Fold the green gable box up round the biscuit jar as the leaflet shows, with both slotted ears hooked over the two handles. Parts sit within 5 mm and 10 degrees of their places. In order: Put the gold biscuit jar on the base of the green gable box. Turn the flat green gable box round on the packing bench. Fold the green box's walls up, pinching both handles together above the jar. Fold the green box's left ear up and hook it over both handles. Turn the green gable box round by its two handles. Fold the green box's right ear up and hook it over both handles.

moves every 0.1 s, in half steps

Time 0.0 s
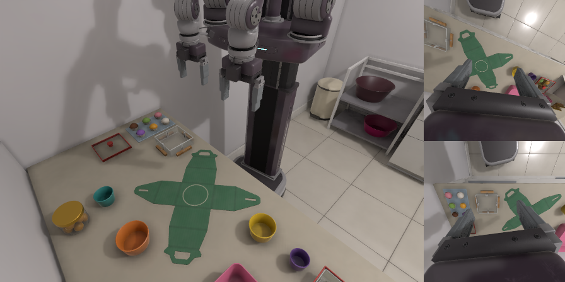C541 R481597450500600501578500438094e491476476 L518591396500600500578500437094e547478425

R501498502 L501498502
R501504502 L501504502
R501518502e499520498 L501518502e499520498
R501536502e500536500 L501534502e500536500
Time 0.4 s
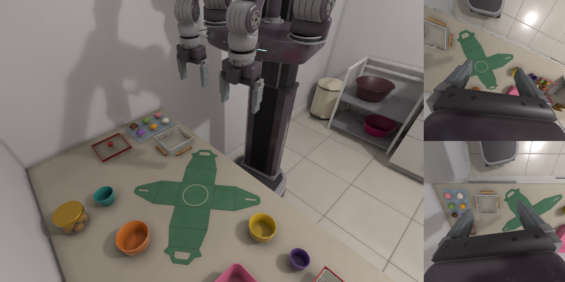C541 R481599450500600501578500438094e491477475 L518593396500600500578500437094e547479425

R501548502e499548498 L501546502e499548498
R501550502e498550494 L501550502e497548497
R500546503e497546497 L500546503e499546498
R500538503e500542503 L500540503e501542502
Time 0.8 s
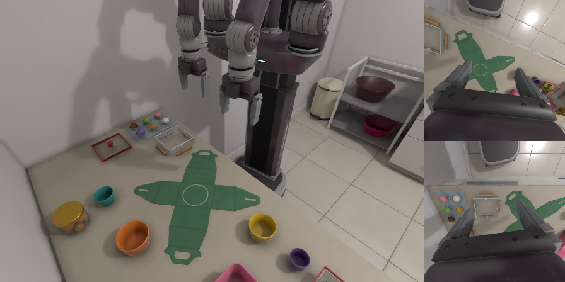C541 R480611450500600501578500438094e490488475 L518604396500600500578500437094e546489425

R501526502e503534510 L501528502e505536506
L503512503
hold
hold
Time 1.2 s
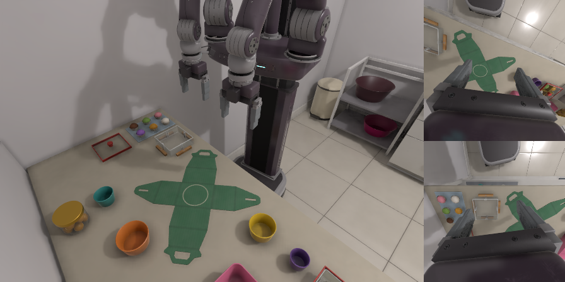C541 R481613450500600501578500438094e491492476 L518607396500600500578500437094e547493426

hold
hold
B500500501
B500500506
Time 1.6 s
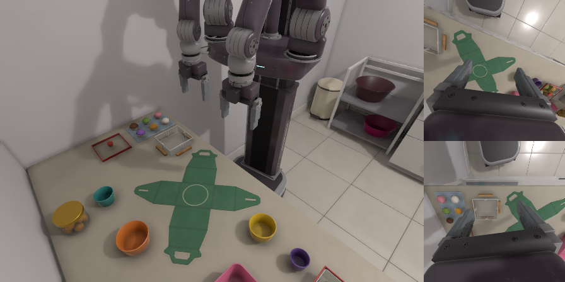C541 R481613450500600501579500438094e491492476 L518607396500600500578500437094e547494425

B499501515
R501500502 B499501526
B499501536
B499501545
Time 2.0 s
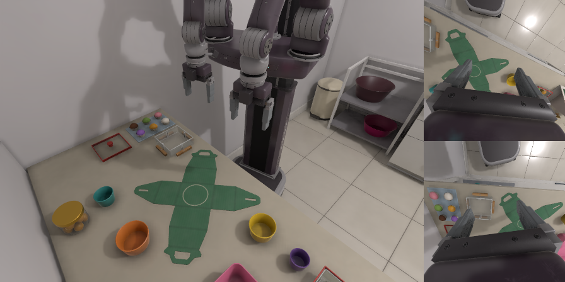C541 R486613444500600501583500445094e493492472 L527607394500600500583500444094e553494425

B498502554
B498502562
B497502569
B497503574
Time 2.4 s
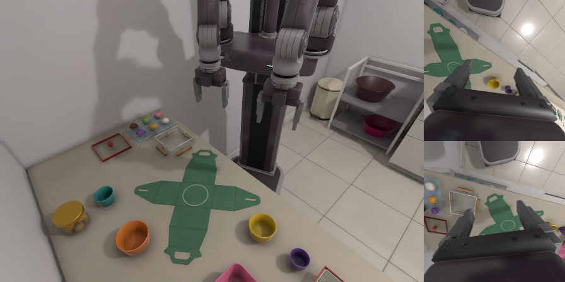C541 R498613433500600501592500461094e500492462 L549607391500600500592500461094e567494427

L501498502 B497503579
B497503582
B497502584
B497503584
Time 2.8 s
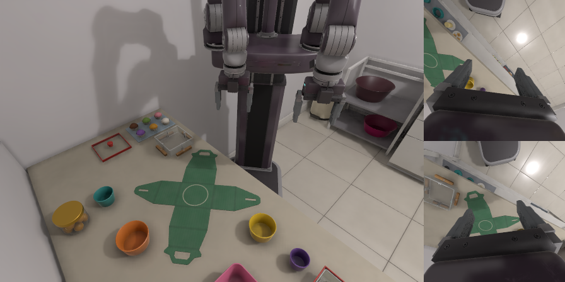C541 R515613424500600501598501481094e512492451 L573607393500600500598500480094e585494433

B497503582
B497503579
B497502576
B497502570
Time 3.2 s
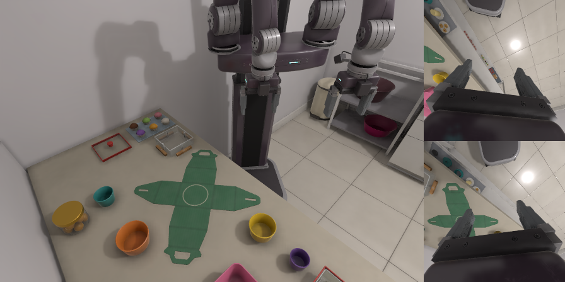C541 R538613417499600501600501507094e526492444 L602607403500600500600500506094e602494442

B498502564
B498502557
B498502548
B499501538
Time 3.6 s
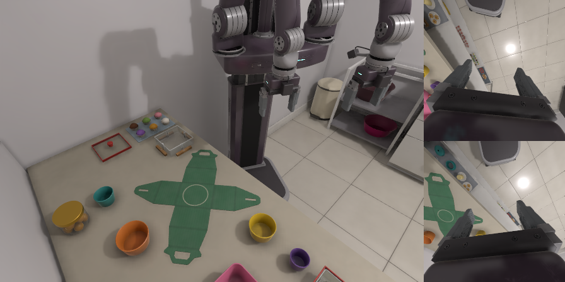C541 R551613416499600501598501522094e537492440 L616607411500600500598500521094e612494452

B499501529
B499501519
B499500509
B499496510
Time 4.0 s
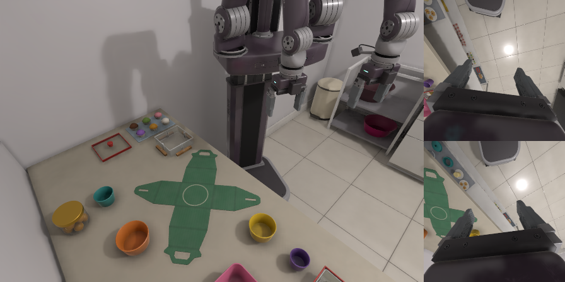C541 R556613416499600501596501528094e541492439 L622607415500600500596500527094e615494456

B496489521
B493481538
B490473553
B488468564
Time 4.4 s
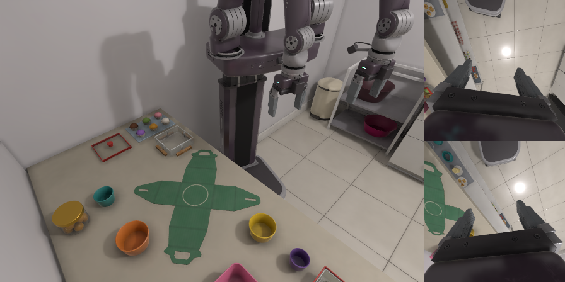C541 R558613417499600501592501539094e540492439 L623607424500600500592500538094e612493462

R495498502 B487465569
B487465570
B488466567
B490471559
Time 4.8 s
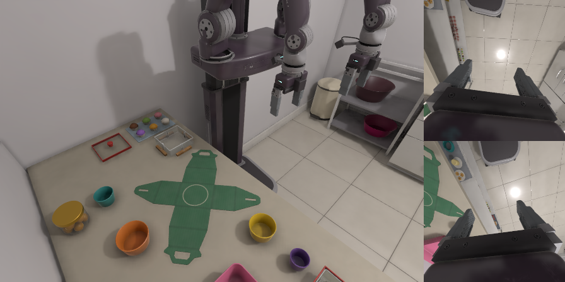C541 R559613419499600500584500555094e538492437 L622607438500600500584500554094e603494474

B492477547
B494485531
B497493515
hold
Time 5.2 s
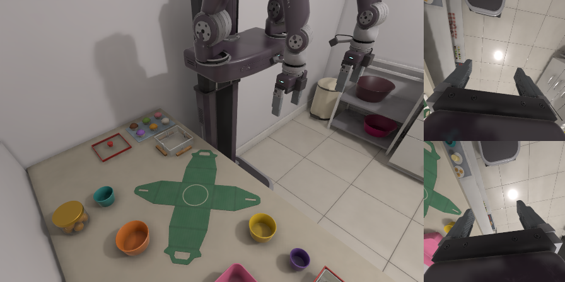C541 R559613420499600501578500563094e537492436 L620607445500600500578500562094e599494480

hold
hold
hold
hold
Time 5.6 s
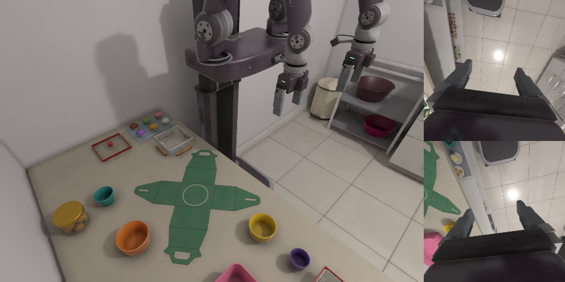C541 R560613420499600500578501563094e537492436 L621607445500600500578500562094e599494480

hold
hold
hold
R476502479498502499500
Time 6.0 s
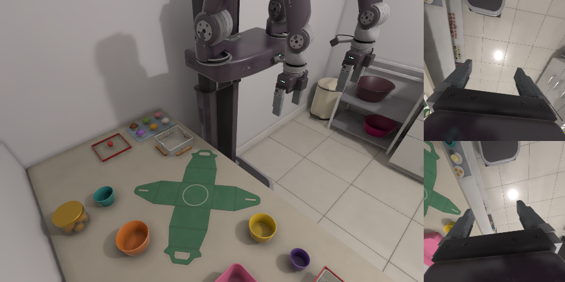C541 R560613420499600500578500563094e537492436 L621607445500600500578500562094e599494480

R452504455496506499500
R428506429496510499500
R414508415493510499500
R404510408493510499500
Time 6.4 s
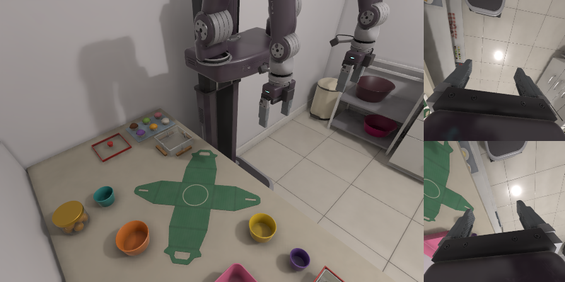C541 R545615405500600497581501558094e530492427 L621607445500600500578500562094e599494480

R404510408493512499500
R406510409492512501500
R405510411492512501500
R403508410492512501500
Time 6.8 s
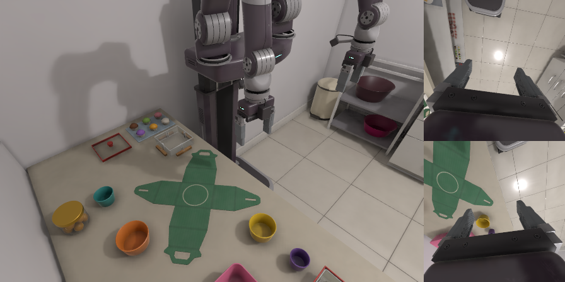C541 R526618386501600494586502551094e518495416 L621607445500600500578500562094e599494480

R400508410492512501500
R397508415490512500500
R392510424490514500500
R388512433490514500500
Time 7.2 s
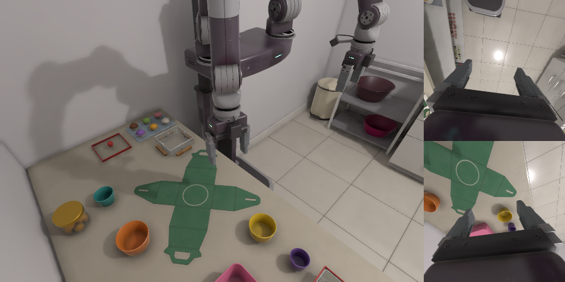C541 R505620369502599488590503543094e504499407 L621607445500600500578500562094e599494480

R383514439490516500500
R379514447489518501500
R377516453489518501500
R378516456488518499500
